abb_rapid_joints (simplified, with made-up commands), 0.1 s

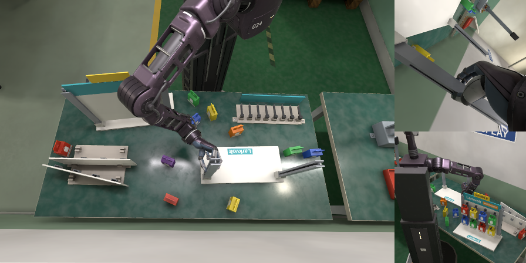R joints 34 72 -113 101 -81 -80 67, 366 -369 194, 84 -54 -7, 55 84 4, 20, tips 12 23 104, 21 55 106, 4 56 105, -9 34 50, -17 32 46. Torso joints 774. Base. Camera 418 -503 920, -25 24 -94, 60 80 4
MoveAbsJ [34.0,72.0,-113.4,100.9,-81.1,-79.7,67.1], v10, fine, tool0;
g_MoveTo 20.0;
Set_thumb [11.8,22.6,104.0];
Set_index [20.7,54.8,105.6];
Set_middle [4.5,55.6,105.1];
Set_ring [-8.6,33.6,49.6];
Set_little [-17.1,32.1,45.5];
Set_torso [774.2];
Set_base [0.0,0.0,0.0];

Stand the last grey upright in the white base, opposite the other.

MoveAbsJ [33.0,71.0,-112.7,99.4,-81.2,-79.8,67.6], v60, fine, tool0;
g_MoveTo 4.9;
Set_thumb [15.7,53.2,91.2];
Set_index [17.9,38.0,99.6];
Set_middle [4.2,41.1,99.1];
Set_ring [-8.8,33.8,49.0];
Set_little [-16.4,32.0,45.8];
Set_base [-0.1,-0.1,0.0];
